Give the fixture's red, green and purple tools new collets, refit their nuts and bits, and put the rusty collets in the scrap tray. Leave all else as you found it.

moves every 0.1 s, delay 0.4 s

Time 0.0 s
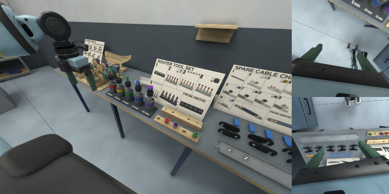C539 R615534264499600500409500541110e613489188 L434560342500600500591500459110e377515290 E524539

hold
R500496500 L500496500e500495498
R499488499501500500500e500491498 L500488499501500500500e501483495
R499479498e499482496 L500479499e501471492
R499473497501500499500e496476496 L500473499501500499500e502464491
R499472498501500499500e495475497 L499472499e503464491
R499475499e495476498 L499475499501500500500e503467492
R500480500e495476498 L499480500e503469493
R500481500e495477499 L499481500e504469494
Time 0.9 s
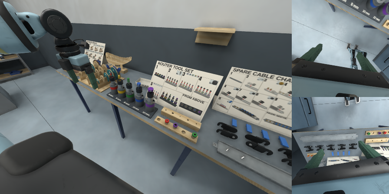C539 R616533267500600501409499541110e614490190 L435559345500600501591500459110e378514291 E524539

R500481501e494477500 L500481500e506469494
R501486502e494479502 L500485501499500500500e508471496
R502495503499500501500e495483505 L500494502498500500500e509476498
R502503505498500501500e499494507 L501503503498500501500
hold
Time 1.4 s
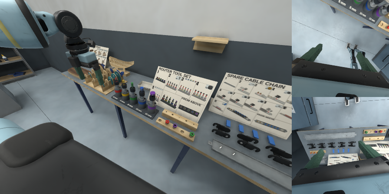C539 R619533275500600502409500541110e615491198 L439560354500600503591501459110e384509296 E524539

hold
hold
hold
L500499499
B501502500
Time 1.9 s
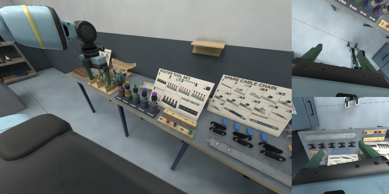C540 R624539285499600499409500541110e617491209 L443566362499600499591500459110e392506304 E524539

B503504499
B504507498
B505510498
B507512498
B509515497
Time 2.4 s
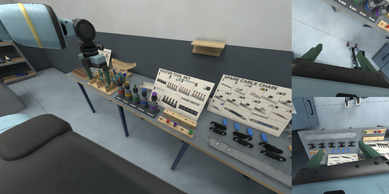C539 R624538284499600500409499541110e617491208 L443565362499600500591500459110e392506303 E524539

R500500501 B510518496
B512520496
B513522496
B514524495
R500500500 B515526494
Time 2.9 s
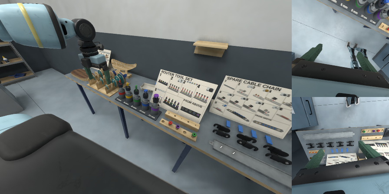C539 R624538284499600500409499541110e617491208 L443564362500600500591500459110e392506303 E524539

B517528494
B518530494
B519532494
B519533493
B520535493
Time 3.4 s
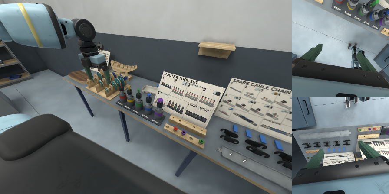C539 R624538284499600500409500541110e618491207 L443564362500600500591500459110e393506302 E524539

B521536492
B522537492
B522537492
B523538492
B523539492
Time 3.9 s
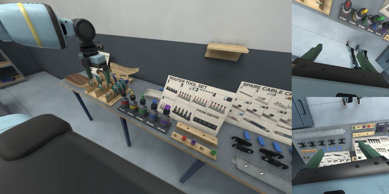C539 R624538284499600500409500541110e618491207 L443564362500600500591500459110e393506301 E524539

B523539492
B523539492
B522538492
B522538492
B522538493
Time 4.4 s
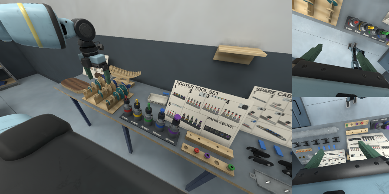C539 R624538284499600500409500541110e618491206 L443564362500600500591500459110e393506301 E524539

B522537493
B521536492
B521535492
B520533493
B519532494
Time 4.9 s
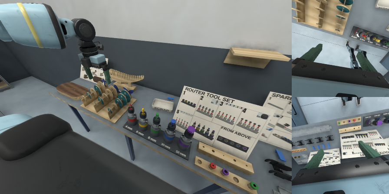C539 R624538284499600500409500541110e618491206 L443564362500600500591500459110e393506301 E524539

B518531494
B517529494
B515527494
B514525495
B513522496
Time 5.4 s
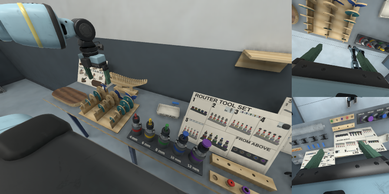C539 R624538284499600500409500541110e618491206 L443564362500600500591500459110e393506301 E524539

B512520496
B511518496
B509515497
B507513497
B506510498
